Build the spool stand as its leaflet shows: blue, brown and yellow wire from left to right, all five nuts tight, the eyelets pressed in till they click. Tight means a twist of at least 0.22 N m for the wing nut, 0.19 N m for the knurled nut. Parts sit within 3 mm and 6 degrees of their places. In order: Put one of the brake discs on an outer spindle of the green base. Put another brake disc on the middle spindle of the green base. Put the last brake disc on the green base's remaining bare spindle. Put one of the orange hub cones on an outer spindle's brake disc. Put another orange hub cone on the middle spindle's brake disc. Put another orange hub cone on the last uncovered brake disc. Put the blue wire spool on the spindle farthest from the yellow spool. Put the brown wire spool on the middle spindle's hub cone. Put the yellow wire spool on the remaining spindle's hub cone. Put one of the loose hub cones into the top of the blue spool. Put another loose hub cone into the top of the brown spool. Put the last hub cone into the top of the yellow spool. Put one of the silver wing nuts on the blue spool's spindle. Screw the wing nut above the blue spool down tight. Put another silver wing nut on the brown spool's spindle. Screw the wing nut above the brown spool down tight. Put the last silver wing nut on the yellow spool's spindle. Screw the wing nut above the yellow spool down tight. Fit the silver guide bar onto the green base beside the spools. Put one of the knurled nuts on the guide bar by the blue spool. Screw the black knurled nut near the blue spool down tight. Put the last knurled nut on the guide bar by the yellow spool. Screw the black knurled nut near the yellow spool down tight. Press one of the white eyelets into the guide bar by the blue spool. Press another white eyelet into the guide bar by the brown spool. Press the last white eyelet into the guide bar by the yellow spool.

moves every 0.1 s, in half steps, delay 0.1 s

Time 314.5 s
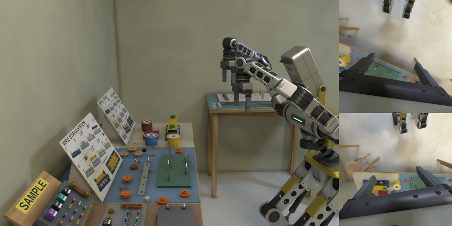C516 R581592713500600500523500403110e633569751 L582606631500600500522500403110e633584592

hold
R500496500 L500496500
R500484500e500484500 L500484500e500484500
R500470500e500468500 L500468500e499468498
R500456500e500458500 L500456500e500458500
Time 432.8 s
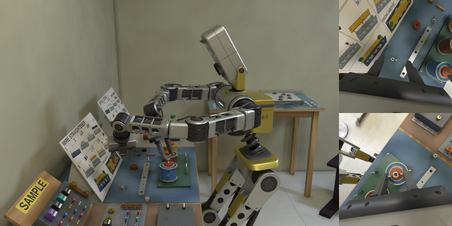C516 R496650599532591472433500426040e498596684 L446647586489591541596500527059e523601549

R500512500
hold
hold
hold
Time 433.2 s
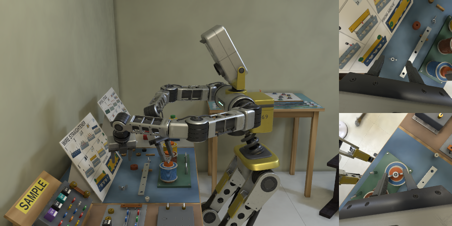C516 R496652599532591472433500426040e498597684 L446647586489591541596500527059e523601549

R500504500
R500508500500500500514
R500506500500500500513
hold
hold
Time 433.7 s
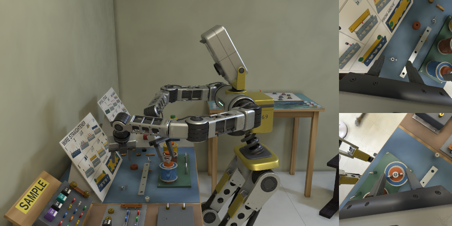C516 R496653599532591472433500426053e498598684 L446647586489591541596500527059e523601549

R497500503501500502500
R487502513510500512500
R476502525521500525500
R481500537524500529500e508450494
R493500545526500528500
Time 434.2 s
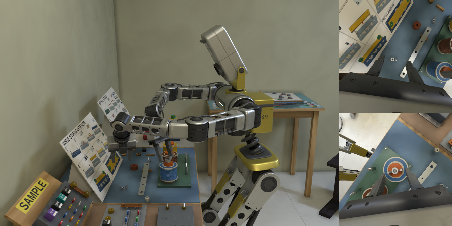C516 R494653601523595479433500426053e498594683 L446647586489591541596500527059e523601549

R515500542526500528500
R533500533525500526500
R544500515517500517500
R547500500
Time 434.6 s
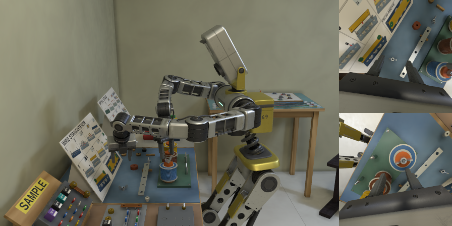C516 R495653609505600495433500426053e500584682 L446647586489591541596500527059e523601549

R546500483
R538500471
R526500460
R512500456
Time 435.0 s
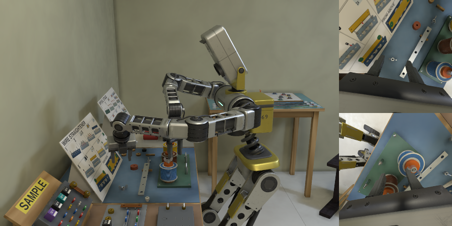C516 R505653607499600500433500426053e503581677 L446647586489591541596500527059e523601549

R490500464
R471500475
R460500492
R455502509
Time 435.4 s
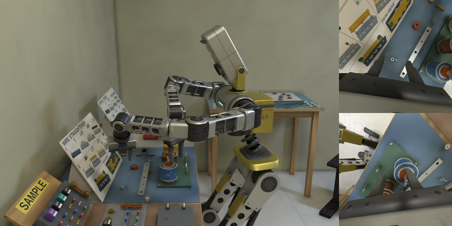C516 R504653600500600501433501426053e505584670 L446647586489591541596500527059e523601549

R461502528
R469500541
R489500543
R511500538
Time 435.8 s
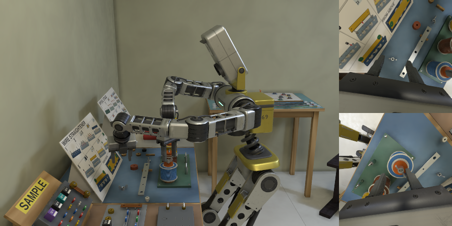C516 R497653603500600500433500426053e503585675 L446647586489591541596500527059e523601549

R528500524
R539500509
R544502490e508488485
R541502474500498500500
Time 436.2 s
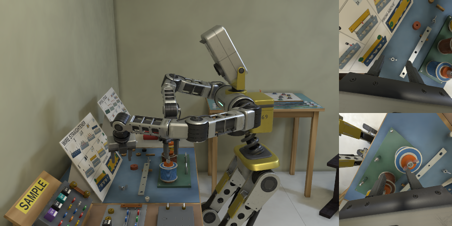C516 R500653610500600500433500426054e501582680 L446647586489591541596500527059e523601549

R528500461
R512500456
R488500463
R471500475
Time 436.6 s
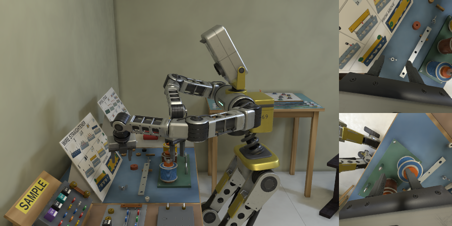C516 R506653604500600500433500426053e504582673 L446647586489591541596500527059e523601549

R460500492
R456500510
R461500528
R469502541
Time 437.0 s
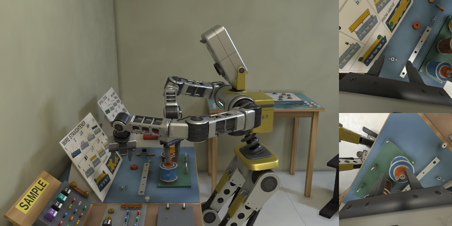C516 R500654600500600500434500425053e504585671 L446647586489591541596500527059e523601549

R489502543
R511500538
R529500523
R540500508
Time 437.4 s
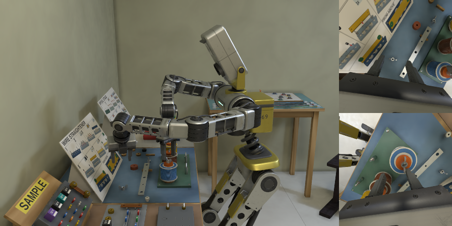C516 R497654608500600499433499425054e501583679 L446647586489591541596500527059e523601549

R542500488
R539500472
R528500461
R511500457
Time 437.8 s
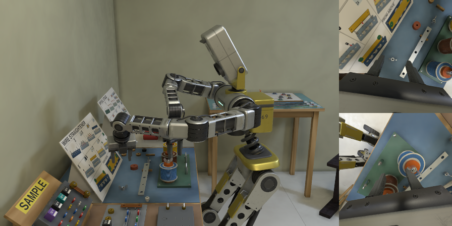C516 R505654607499600500433500426053e502582677 L446647586489591541596500527059e523601549

R489500462
R473500473
R461500491
R456500510
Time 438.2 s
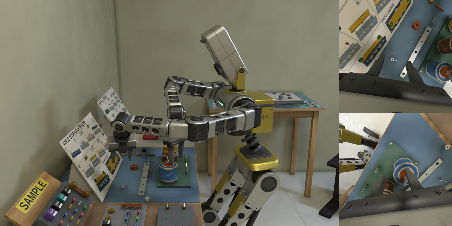C516 R504654600500600500433500426053e505584671 L446647586489591541596500527059e523601549

R461502528
R468502540
R489502543
R511500538
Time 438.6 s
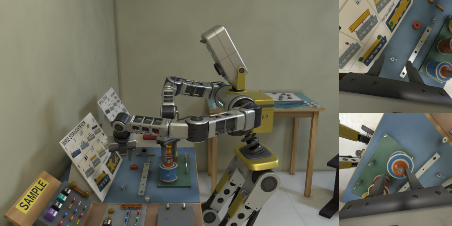C516 R496654604500600500434500425053e502585675 L446647586489591541596500527059e523601549

R528500524e498482520
R539500509e505480503
R544500490e508490485
R542500473
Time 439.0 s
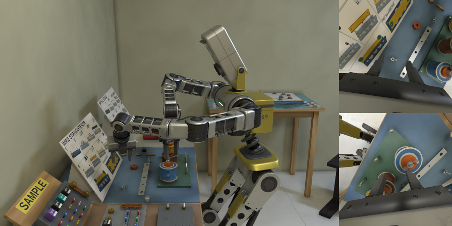C516 R501654610499600500433499426054e502582680 L446647586489591541596500527059e523601549

R529500460
R512500456
R488500463
R471500475
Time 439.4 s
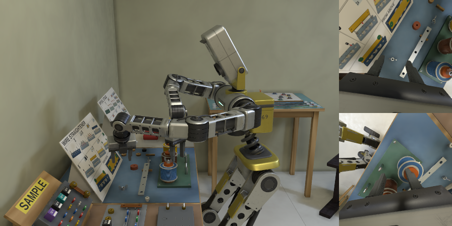C516 R507654603500600500433500426053e504582673 L446647586489591541596500527059e523601549

R461500491
R455500506498500501486
R464500507
R480500504503500500485
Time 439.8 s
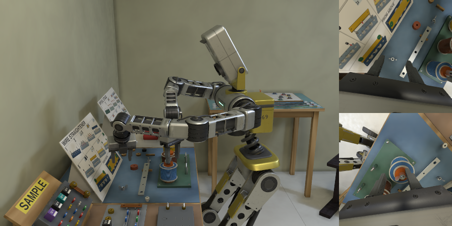C516 R500654600500600499434499425040e504585671 L446647586489591541596500527059e523601549

R488500495
R495502494
R495500494
hold
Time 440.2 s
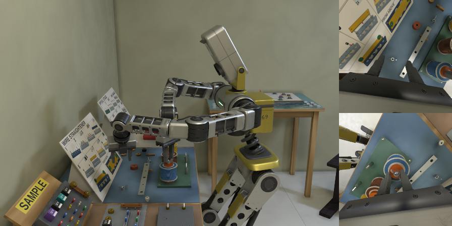C516 R496654599500600500434500425025e505586670 L446647586489591541596500527059e523601549

hold
hold
R500500500500544500500
R500500500500586500500
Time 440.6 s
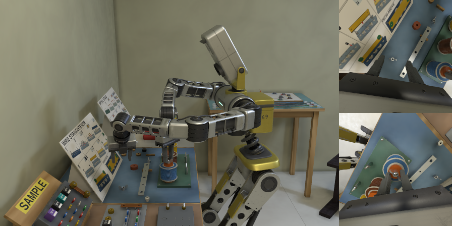C516 R496654599500600500434500425025e505586669 L446647586489591541596500527059e523601549

R500500500500602500500
R500500500500602500500
R500500500500602500500
R500500500500604500500e509480495
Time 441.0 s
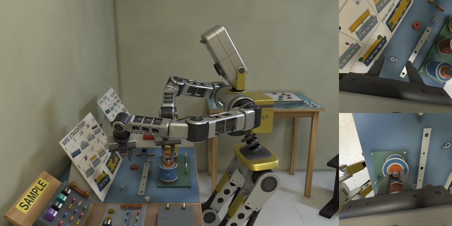C516 R496654599500600500400500494026e506584669 L446647586489591541596500527059e523601549

R500500500500604500500
R500500500501602502500
R500500500500602500500
R500500500500600500500
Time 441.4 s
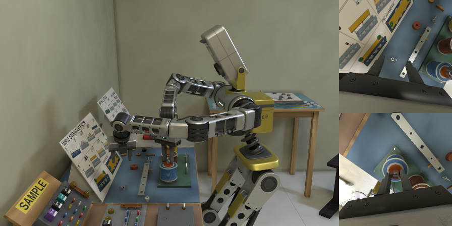C516 R496654599500600500424500565026e508580667 L446647586489591541596500527059e523601549

R500500500500584500500e502498499
R500500500500566500500
R500500500500558500500
R500500500501556502500
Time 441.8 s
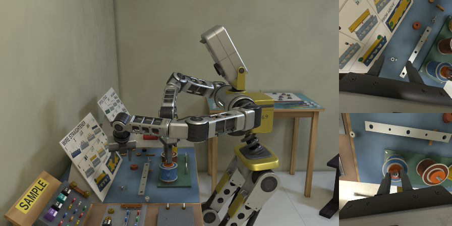C516 R496654599500600500473500596026e508579667 L446647586489591541596500527059e523601549

R500500500500556500500e497504503
R500500500500556500500
R500500500500556500500
R500500500500556500500e502498499
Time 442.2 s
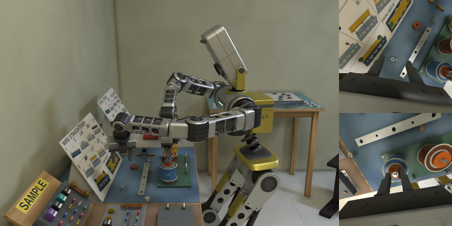C516 R496654599500600500514500599026e509579667 L446647586489591541596500527059e523601549

R500500500500558500500e495508504
R500500500500558500500
R500500500500558500500
R500500500500500500500
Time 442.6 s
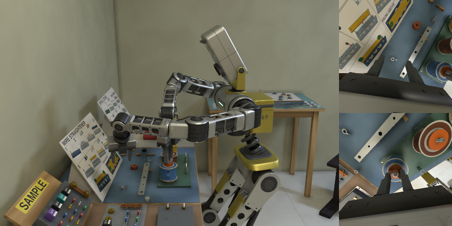C516 R496654599500600500553500585027e508579667 L446647586489591541596500527059e523601549

hold
hold
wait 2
R500500500500500500513
hold
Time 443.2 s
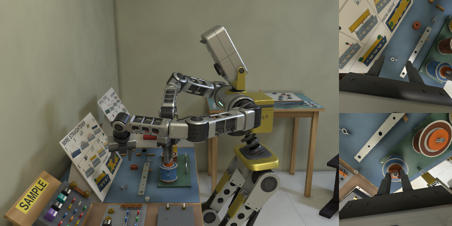C516 R496654599500600500548500588025e508579667 L446647586489591541596500527059e523601549

hold
hold
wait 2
R500480500501492502500 L500484500
R500462500501482502500 L500474500
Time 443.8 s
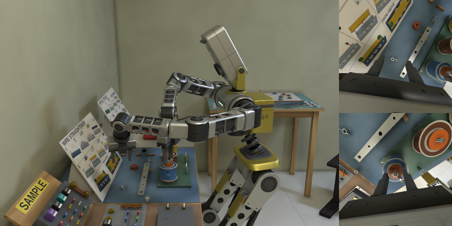C516 R496654599500600500548500588038e508579667 L446647586489591541596500527059e523601549

R498456501500474503500 L500494500
R497462505501466504503 L500530500500498500500
R495466507501462504500 L500560500
R496466508503462503500 L500576500500498500500
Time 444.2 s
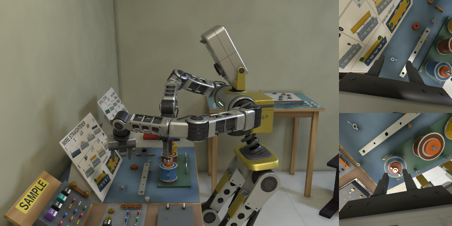C516 R496646599498600500531500595042e509575669 L446646586488591541596500528059e523601549

R493464511501462504500 L500584500500498500500
R495466512501462504500 L500580500500498500500
R493468514501462504500 L500562500500498500500
R491468518500462503503 L500542500
